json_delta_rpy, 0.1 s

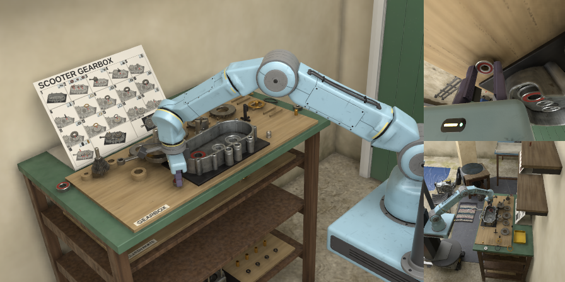R 605 360 31, 0 1 -100, 87 -50 0, 31. Camera -407 1078 847, 66 -56 -50, -68 -73 -8

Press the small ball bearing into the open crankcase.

{"arm": {"grip": 0.31}}
